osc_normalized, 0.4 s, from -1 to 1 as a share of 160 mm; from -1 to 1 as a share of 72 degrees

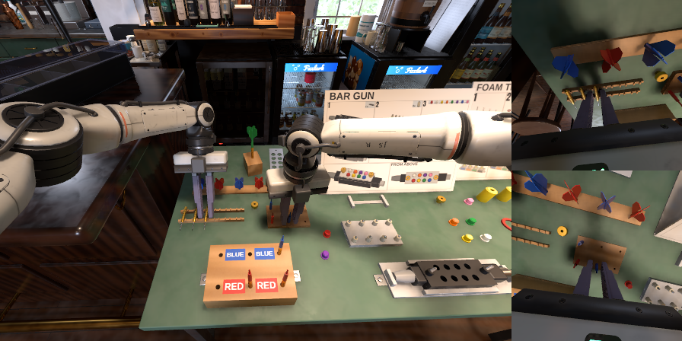R 465 -81 878, 0 0 -100, 15 -99 0, 20. L 484 145 872, -50 -3 -87, 6 -100 0, 17. Base. Camera 152 2 1351, 72 1 -69, 2 -100 0

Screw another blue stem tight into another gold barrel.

[0.000, 0.000, 0.003, 0.000, 0.000, 0.000, 1.00, 0.000, 0.000, 0.000, 0.000, 0.000, 0.000, 1.00, 0.000, 0.000, 0.000]
